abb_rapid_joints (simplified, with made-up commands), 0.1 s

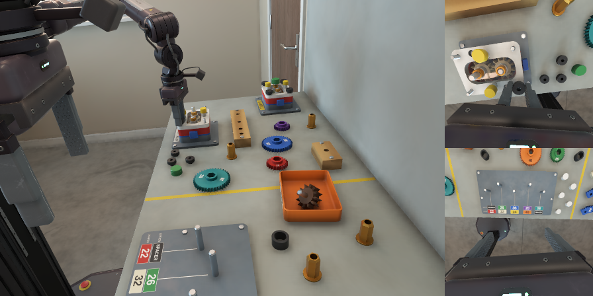R joints 14 136 -9 117 -74 43 113, 340 -437 314, 0 0 -100, 0 -100 0, 110. L joints 104 45 -114 112 -73 3 136, 435 189 87, 0 0 -100, -33 -94 0, 25. Torso joints 766. Base. Camera 483 -712 470, 8 87 -49, 99 -14 -9
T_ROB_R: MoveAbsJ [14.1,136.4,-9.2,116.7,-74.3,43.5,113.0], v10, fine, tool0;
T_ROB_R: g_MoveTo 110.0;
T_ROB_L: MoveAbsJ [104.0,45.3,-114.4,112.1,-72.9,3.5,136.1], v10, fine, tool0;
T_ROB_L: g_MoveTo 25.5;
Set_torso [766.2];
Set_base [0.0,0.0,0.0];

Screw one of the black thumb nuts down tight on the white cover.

T_ROB_R: MoveAbsJ [14.1,136.5,-9.1,116.6,-74.4,43.6,113.0], v10, fine, tool0;
T_ROB_L: MoveAbsJ [106.2,44.7,-116.8,112.3,-71.4,4.6,107.3], v100, fine, tool0;
T_ROB_L: g_MoveTo 17.3;
Set_torso [765.3];
Set_base [0.0,-0.1,0.0];
